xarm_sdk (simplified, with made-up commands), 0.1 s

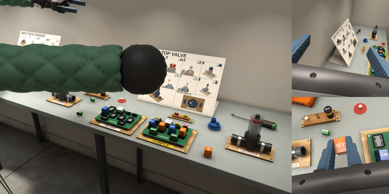R 624 -78 143, 66 28 -69, 39 -92 0, 21. L 744 156 482, 63 -76 -16, -77 -60 -21, 110. Base. Camera 137 -977 577, 62 64 -44, 72 -69 1
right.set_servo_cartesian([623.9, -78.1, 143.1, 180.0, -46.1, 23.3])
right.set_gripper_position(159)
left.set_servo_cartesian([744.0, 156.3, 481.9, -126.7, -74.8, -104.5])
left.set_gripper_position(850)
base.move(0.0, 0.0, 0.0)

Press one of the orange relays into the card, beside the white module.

right.set_servo_cartesian([636.5, -134.2, 142.0, 179.9, -46.1, 21.8])
right.set_gripper_position(2)
left.set_servo_cartesian([744.1, 156.2, 482.0, -126.6, -74.8, -104.6])
base.move(-0.1, 0.0, 0.0)
